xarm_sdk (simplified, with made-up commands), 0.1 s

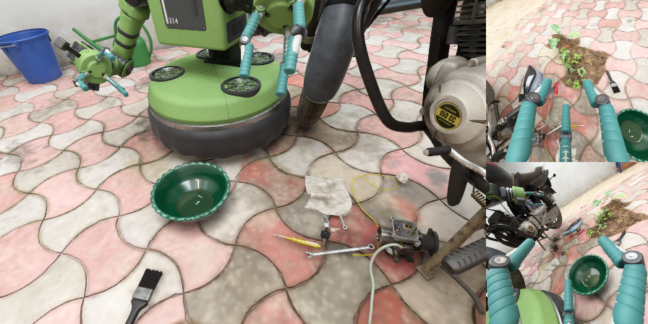R 423 -37 367, 38 92 -7, 92 -38 -1, 102. L 521 455 488, 79 17 -59, 35 -92 20, 57. Camera 832 584 631, -65 -39 -65, -46 89 -7
right.set_servo_cartesian([422.6, -36.6, 367.1, -174.4, -85.9, 61.9])
right.set_gripper_position(850)
left.set_servo_cartesian([521.1, 454.6, 488.5, 161.1, -51.7, 35.8])
left.set_gripper_position(478)

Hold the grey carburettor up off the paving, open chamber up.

right.set_servo_cartesian([422.6, -36.5, 367.0, -173.8, -86.0, 61.3])
left.set_servo_cartesian([539.9, 475.7, 472.5, 163.9, -47.4, 46.8])
